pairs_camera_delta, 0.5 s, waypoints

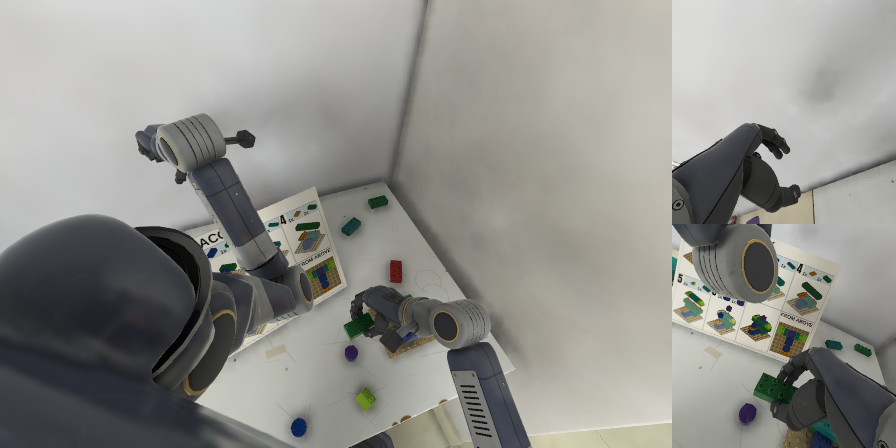R 60 220 610, -31 70 64, -47 -70 54, 26, tips 16 28 124, 23 68 125, 6 68 125, -10 42 57, -22 41 52. L -341 -120 581, -46 46 76, 50 84 -21, 46, tips 15 -16 124, 24 -77 125, 7 -77 125, -10 -40 66, -21 -39 59. Base. Head 33 50. Camera 711, 0 -64 -77

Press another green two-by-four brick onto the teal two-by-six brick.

R: position x=+70 y=-37 z=+38 rotation rx=-0.7 ry=+5.7 rz=+6.3 grip=-14 thumb thumb_x=+2 thumb_y=+24 thumb_z=-8 index index_x=-1 index_y=-14 index_z=-4 middle middle_x=+0 middle_y=-13 middle_z=-5 ring ring_x=+0 ring_y=+0 ring_z=+0 little little_x=+0 little_y=+1 little_z=-1 | L: position x=+0 y=+0 z=+0 grip=+1 thumb thumb_x=+0 thumb_y=+0 thumb_z=+0 index index_x=+0 index_y=+0 index_z=+0 middle middle_x=+0 middle_y=+0 middle_z=+0 little little_x=+0 little_y=+0 little_z=+0 | base forward=+0 left=+0 turn_left=+0.0
